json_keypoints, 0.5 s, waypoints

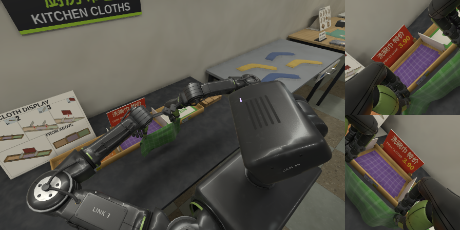R 474 -75 194, -1 1 -100, 98 19 -1, 1, tips 15 29 124, 20 44 123, 5 46 125, -13 47 122, -28 49 109. L 479 85 192, 0 0 -100, -98 21 0, 0, tips 15 -33 124, 20 -45 124, 4 -44 124, -13 -47 122, -28 -49 109. Base. Camera -16 284 764, 60 -45 -66, -61 -79 -2
{"right": {"points": [475.0, -76.1, 313.6, 464.1, -77.4, 193.7, 484.4, -73.5, 193.6], "thumb": [15.1, 29.0, 123.8], "index": [20.5, 43.6, 123.1], "middle": [4.5, 45.7, 124.9], "ring": [-12.7, 47.1, 121.7], "little": [-27.6, 49.0, 108.8]}, "left": {"points": [478.6, 85.0, 312.2, 468.7, 86.9, 192.2, 488.3, 82.7, 192.2], "thumb": [15.0, -32.6, 123.8], "index": [20.4, -45.3, 123.7], "middle": [4.1, -43.9, 124.2], "ring": [-12.6, -47.1, 121.9], "little": [-27.9, -48.7, 109.4]}, "base": [0.0, 0.0, 0.000]}

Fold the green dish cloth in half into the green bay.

{"right": {"points": [475.4, -77.5, 313.3, 464.7, -78.6, 193.4, 484.3, -74.9, 193.3], "thumb": [16.0, 38.5, 121.4], "index": [19.7, 41.1, 122.5], "middle": [3.9, 44.0, 123.8], "ring": [-12.7, 47.8, 121.7], "little": [-27.5, 48.8, 108.7]}, "left": {"points": [478.9, 83.7, 312.2, 469.0, 85.6, 192.2, 488.6, 81.4, 192.2], "thumb": [15.8, -40.1, 121.4], "index": [19.9, -41.4, 122.2], "ring": [-12.6, -47.4, 121.8], "little": [-27.9, -48.6, 109.4]}, "base": [0.9, -137.6, -0.002]}
